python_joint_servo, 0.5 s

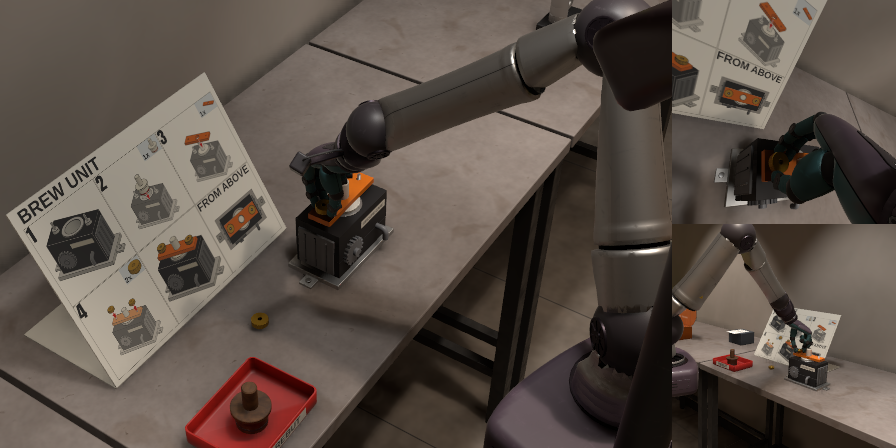R joints 28 38 49 102 -78 36 75, 601 66 134, -1 0 -100, 99 -13 -1, 18, tips 13 32 123, 24 65 125, 6 64 124, -10 40 59, -21 39 53. Torso joints 699. Base. Camera -382 792 1167, 60 -45 -66, -61 -79 0
arm.servo_j([0.493, 0.668, 0.861, 1.784, -1.365, 0.623, 1.305])
arm.gripper.move(0.018)
arm.move_thumb(0.013, 0.032, 0.123)
arm.move_index(0.024, 0.065, 0.125)
arm.move_middle(0.006, 0.064, 0.124)
arm.move_ring(-0.010, 0.040, 0.059)
arm.move_little(-0.021, 0.039, 0.053)
torso.move(0.699)
base.move(0.000, 0.000, 0.000)

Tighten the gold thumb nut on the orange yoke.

arm.servo_j([0.333, 0.655, 0.765, 1.740, -1.353, 0.830, 1.633])
arm.gripper.move(0.003)
arm.move_thumb(0.019, 0.047, 0.119)
arm.move_index(0.022, 0.056, 0.123)
arm.move_middle(0.006, 0.057, 0.121)
arm.move_ring(-0.011, 0.042, 0.057)
arm.move_little(-0.021, 0.040, 0.052)
